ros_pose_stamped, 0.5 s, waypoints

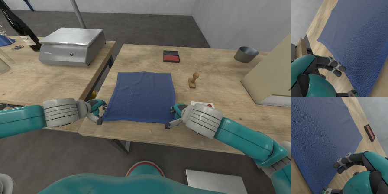R 291 -86 44, 0 -1 -100, 98 19 0, 29, tips 10 12 82, 16 50 83, 4 50 82, -6 27 43, -14 25 39. L 277 200 44, 0 0 -100, -100 9 0, 29, tips 10 -11 82, 16 -50 83, 4 -50 82, -6 -26 44, -14 -26 40. Camera 109 9 394, 60 7 -80, 11 -99 0
right_pose: {position: {x: 0.2911, y: -0.0858, z: 0.0442}, orientation: {x: 0.638, y: 0.770, z: -0.002, w: 0.001}}
right_gripper: {position: 0.0286}
right_thumb: {thumb_x: 0.0097, thumb_y: 0.0118, thumb_z: 0.0821}
right_index: {index_x: 0.0157, index_y: 0.0503, index_z: 0.0827}
right_middle: {middle_x: 0.0043, middle_y: 0.0503, middle_z: 0.0823}
right_ring: {ring_x: -0.0062, ring_y: 0.0265, ring_z: 0.0434}
right_little: {little_x: -0.0143, little_y: 0.0253, little_z: 0.0390}
left_pose: {position: {x: 0.2774, y: 0.1998, z: 0.0440}, orientation: {x: 0.674, y: -0.739, z: 0.002, w: 0.001}}
left_gripper: {position: 0.0288}
left_thumb: {thumb_x: 0.0101, thumb_y: -0.0113, thumb_z: 0.0819}
left_index: {index_x: 0.0156, index_y: -0.0497, index_z: 0.0827}
left_middle: {middle_x: 0.0038, middle_y: -0.0502, middle_z: 0.0824}
left_ring: {ring_x: -0.0065, ring_y: -0.0262, ring_z: 0.0440}
left_little: {little_x: -0.0140, little_y: -0.0260, little_z: 0.0398}

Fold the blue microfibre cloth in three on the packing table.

right_pose: {position: {x: 0.2929, y: -0.0891, z: 0.0130}, orientation: {x: 0.636, y: 0.772, z: 0.000, w: 0.001}}
right_gripper: {position: 0.0291}
right_thumb: {thumb_x: 0.0096, thumb_y: 0.0119, thumb_z: 0.0821}
right_index: {index_x: 0.0156, index_y: 0.0499, index_z: 0.0832}
right_ring: {ring_x: -0.0062, ring_y: 0.0267, ring_z: 0.0428}
right_little: {little_x: -0.0143, little_y: 0.0255, little_z: 0.0388}
left_pose: {position: {x: 0.2771, y: 0.1996, z: 0.0131}, orientation: {x: 0.674, y: -0.739, z: -0.002, w: -0.001}}
left_gripper: {position: 0.0289}
left_thumb: {thumb_x: 0.0102, thumb_y: -0.0113, thumb_z: 0.0819}
left_index: {index_x: 0.0156, index_y: -0.0498, index_z: 0.0827}
left_middle: {middle_x: 0.0038, middle_y: -0.0504, middle_z: 0.0824}
left_ring: {ring_x: -0.0065, ring_y: -0.0262, ring_z: 0.0442}
left_little: {little_x: -0.0138, little_y: -0.0261, little_z: 0.0398}
